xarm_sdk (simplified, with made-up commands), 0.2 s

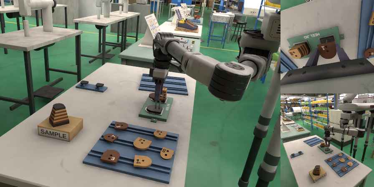R 576 92 90, 0 -1 -100, -11 99 -1, 54. Base. Camera 345 1025 494, 29 -87 -39, -93 -35 8
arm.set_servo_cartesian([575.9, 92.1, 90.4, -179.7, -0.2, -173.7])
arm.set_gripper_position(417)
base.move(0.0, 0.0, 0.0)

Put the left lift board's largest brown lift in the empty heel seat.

arm.set_servo_cartesian([576.2, 93.3, 89.3, -179.7, -0.2, -173.7])
arm.set_gripper_position(352)
base.move(-0.1, 0.1, 0.0)
